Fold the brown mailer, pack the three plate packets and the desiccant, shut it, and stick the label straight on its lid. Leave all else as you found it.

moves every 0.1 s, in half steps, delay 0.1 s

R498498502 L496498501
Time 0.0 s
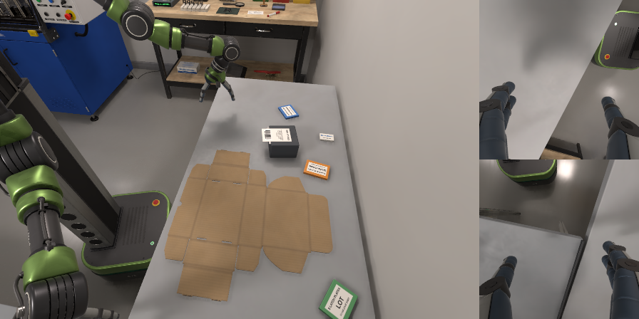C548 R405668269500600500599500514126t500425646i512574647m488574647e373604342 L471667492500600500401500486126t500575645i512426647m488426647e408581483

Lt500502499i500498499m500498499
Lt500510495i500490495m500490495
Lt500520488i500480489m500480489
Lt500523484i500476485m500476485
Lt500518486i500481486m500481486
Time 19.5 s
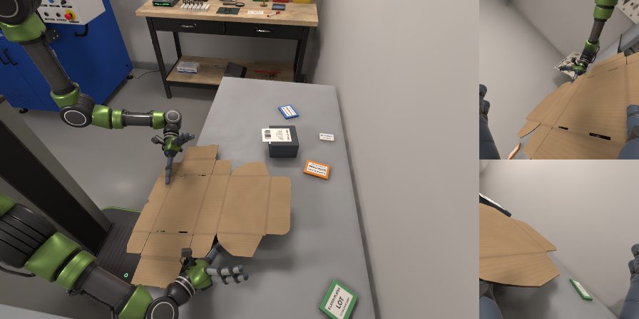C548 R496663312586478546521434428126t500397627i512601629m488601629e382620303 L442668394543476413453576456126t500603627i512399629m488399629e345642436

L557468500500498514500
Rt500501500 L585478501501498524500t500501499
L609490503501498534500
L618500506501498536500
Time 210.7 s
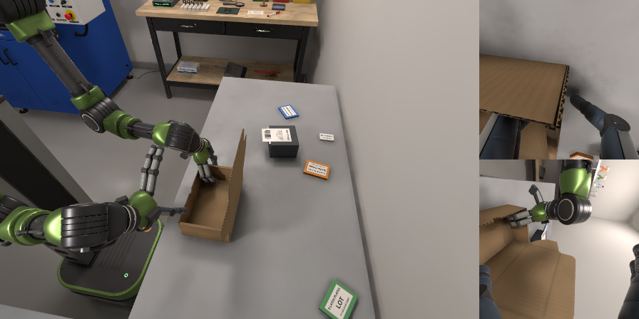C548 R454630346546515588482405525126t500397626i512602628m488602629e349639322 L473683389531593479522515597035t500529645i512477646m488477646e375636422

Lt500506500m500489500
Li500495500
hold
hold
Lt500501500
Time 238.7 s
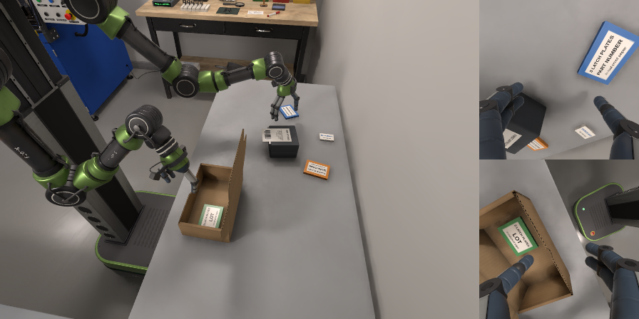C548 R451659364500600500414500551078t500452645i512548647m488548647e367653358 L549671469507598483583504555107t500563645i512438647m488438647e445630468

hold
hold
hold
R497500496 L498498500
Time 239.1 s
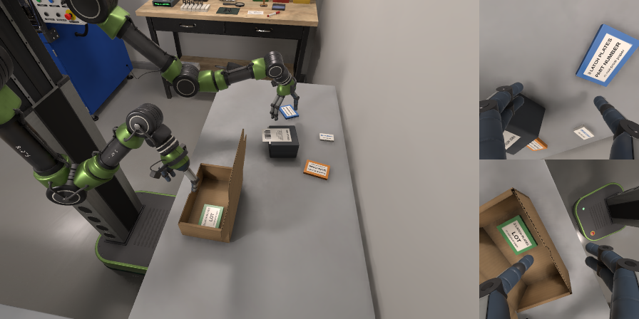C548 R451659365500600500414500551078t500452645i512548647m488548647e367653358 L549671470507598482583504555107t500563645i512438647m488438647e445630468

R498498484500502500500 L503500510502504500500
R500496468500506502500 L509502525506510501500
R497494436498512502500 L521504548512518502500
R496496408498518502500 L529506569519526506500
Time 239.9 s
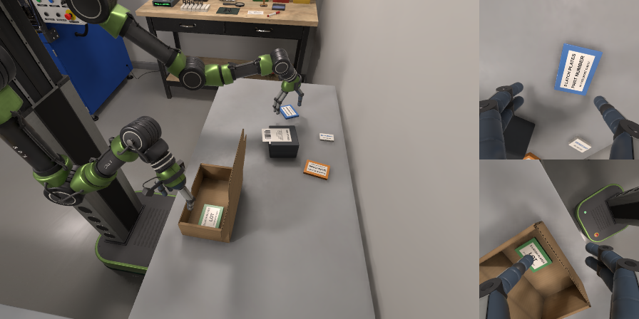C548 R450659347499600500420499560078t500452645i512548647m488547647e366653358 L555673483502600493591501540107t500563645i512438647m488438647e452624473

R478540410500522498500 L511498537510512501500
R481534436498516498500
R489524463 L501498506
R494512483
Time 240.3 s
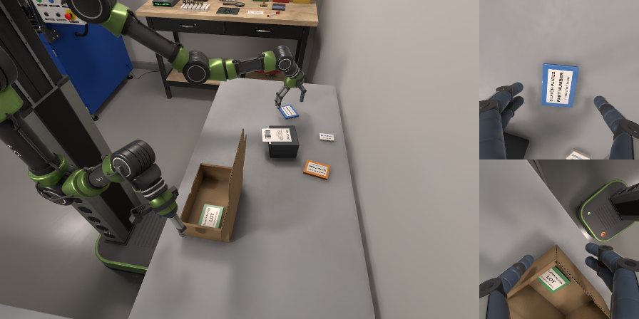C548 R447665331500600501429499570078t500452645i512548647m488547647e362653359 L558673491500600500595500532107t500563645i512438647m488438647e455620475

hold
hold
R498500500500500500500
hold
L496506499t500495500i500505500m500505500
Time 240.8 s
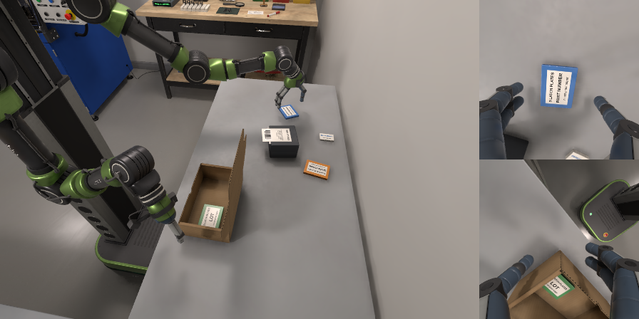C548 R447666329500600500430500571078t500452645i512548647m488547647e361653359 L558673492500600501595500532107t500563645i512438647m488438647e455620475

L496520497
L493540495t500495500i500505500m500505500
L493556495t500498500i500501500m500501500
L495560495t500492501i500506501m500506501
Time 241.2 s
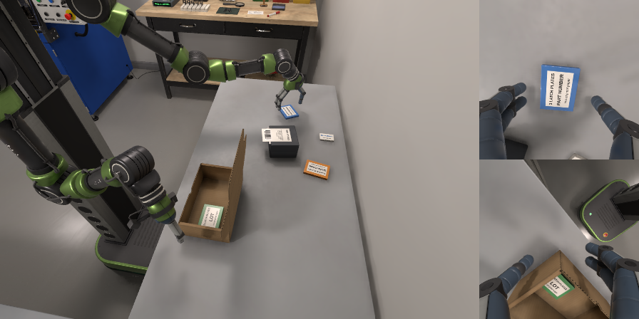C548 R447666329500600500430500571078t500452645i512548647m488547647e361653359 L557677491500600500595500532097t500558645i512443647m488443647e454621475

L496552497t500497500i500503500m500503500
L498534498t500493500i500505500m500505500
Lt500502500i500500499m500500499
hold
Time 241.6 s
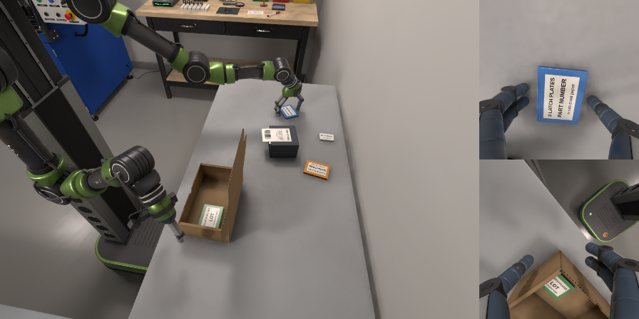C548 R447666329500600500430500571078t500452645i512548647m488547647e361653359 L557685491500600500595500532088t500552646i512446647m488446647e454621475

Lt500503500
Li500500501m500500501
hold
Lt500497500i500506501m500506501
Lt500489500i500512500m500513500
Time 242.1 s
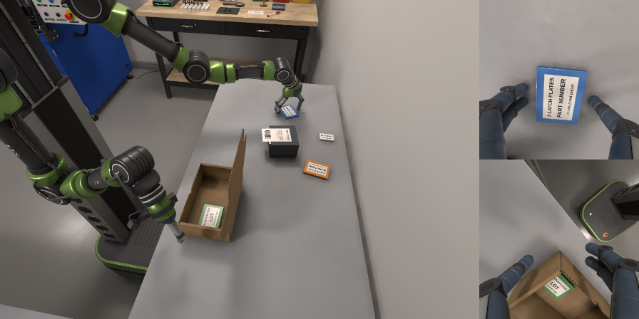C548 R447666329500600500430500571078t500452645i512548647m488547647e361653359 L557685491500600500595500532092t500555646i512446647m488446646e455620475

Lt500489500i500512500
Lt500489500i500512500m500512500
L496506501t500488500i500512500m500513500
Lt500498500i500502501m500502501
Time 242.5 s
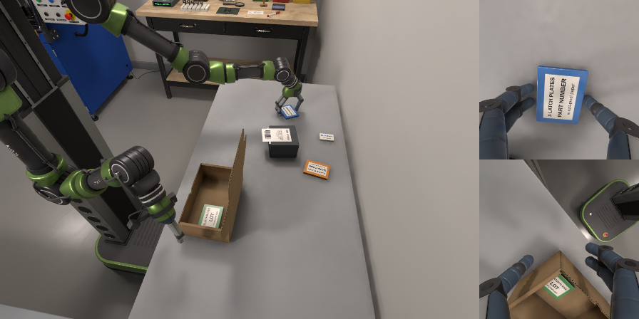C548 R446666329500600500430500571078t500452645i512548647m488547647e361653359 L557685491500600500595500532071t500544646i512455646m488456646e455620475

Lt500495499i500503500m500504500
L496506501500500500500t500488498i500508499m500509499
Lt500483497i500512499m500513499
L496506501
Lt500482497i500516499m500517499
Lm500517498
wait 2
L496494501
L496480499
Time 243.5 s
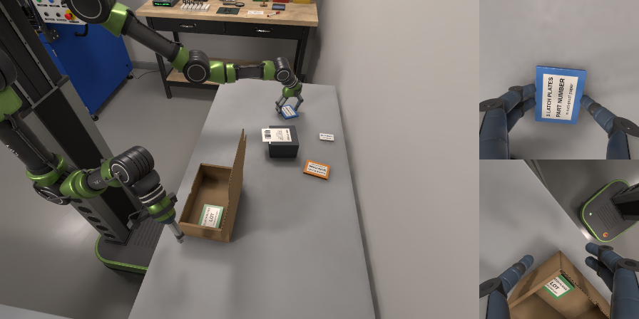C548 R446666329500600500430500571078t500452645i512548647m488547647e361653359 L557685491499600500595501532064t500540645i512458646m488458646e455620475

L487458494502498500500
L476434485502496500500
L449424466504492503500
L424424448507490507500
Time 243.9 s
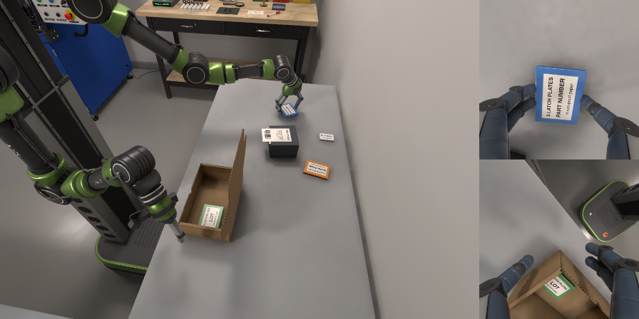C548 R447666329500600500430500571078t500452645i512548647m488547647e361653359 L556681490499600501594500533064t500540645i512459647m488459646e453622474

L404432430507488509500
L393438422508486511500
L386442416505486509500
L384446415505488509500
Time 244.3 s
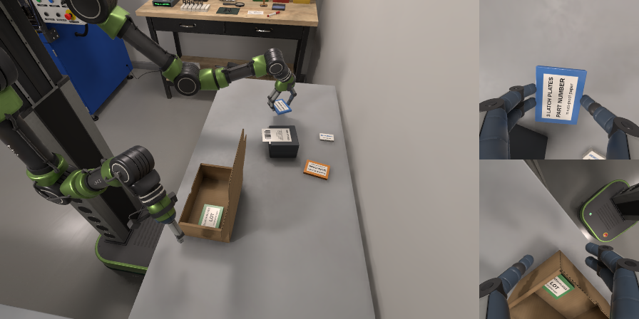C548 R447666329500600500430500571078t500452645i512548647m488547647e361653359 L543670481496600504592502538064t500540645i512459647m488459646e444631469

L383450413503490510500
L385454409503492510500
L385460407501496510500
L386462402501500510500
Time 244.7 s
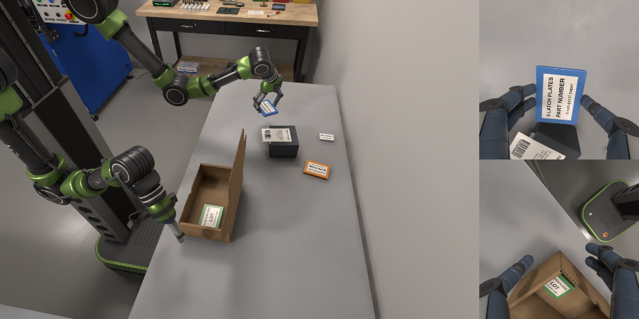C548 R447666329500600500430500571078t500452645i512548647m488547647e361653359 L525662468492599506590505544064t500540645i512459647m488459646e434638463

L388466402501504510500
L391468398499506510500
L395474393499510508500
L397478391499516508500
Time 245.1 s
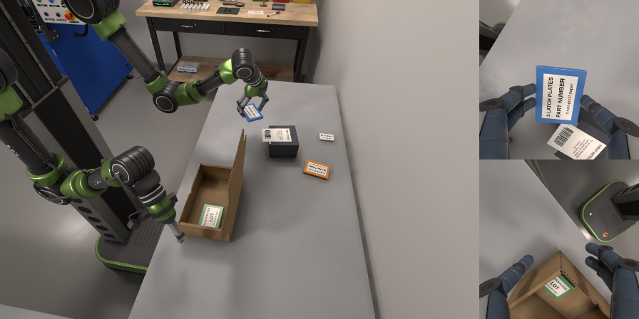C548 R447666329500600500430500571078t500452645i512548647m488547647e361653359 L508656452488599507590508543064t500540645i512459647m488459646e426643457

L402482384499522508500
L407486379499526508500
L416492374499530506500
L426498369499534504500
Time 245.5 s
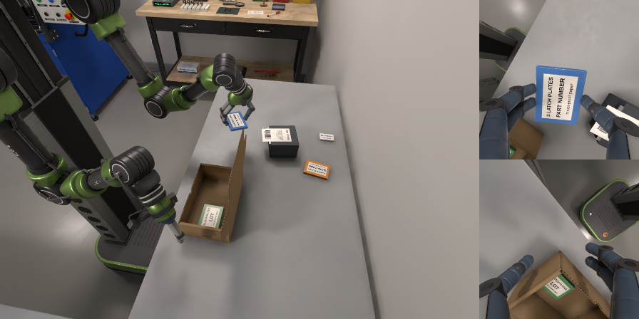C548 R447666329500600500430500571078t500452645i512548647m488547647e361653359 L492654435485598508593511534064t500540645i512459647m488459646e418645452

L435504363498538502500
L445508360496540499500
L454512357496540497500
L464514355491540493500
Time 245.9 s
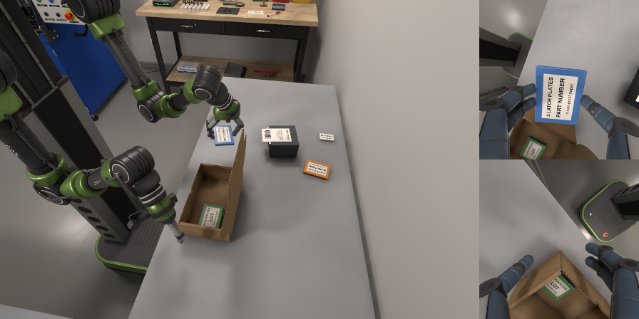C548 R447666329500600500430500571078t500452645i512548647m488547647e361653359 L482654414486598511598513515064t500540645i512459647m488459646e414645446

L472518354488536489500
L477520356486534488500
L484524363484528486500
L489532376482524486500
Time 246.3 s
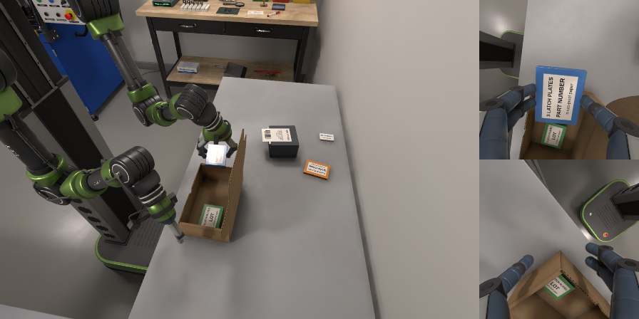C548 R447666329500600500430500571078t500452645i512548647m488547647e361653359 L477657391492599509599508494064t500540645i512459647m488459646e411644439

L499552405484518488500
L506572437
L510592468
R498498502 L508600487496502499500
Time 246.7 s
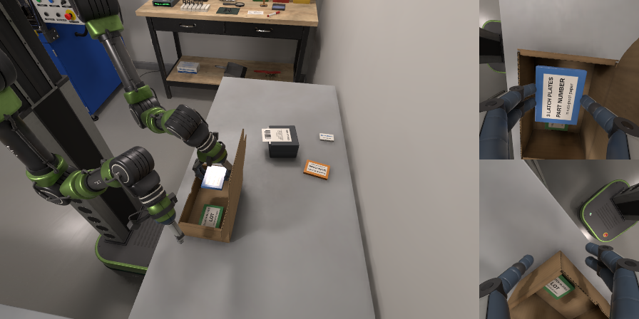C548 R447666329500600500430500571078t500452645i512548647m488547647e361653359 L476664373499600503598501483064t500540645i512459647m488459646e409644436

L504594497
L500578502
L499554504
L498534502498500498500
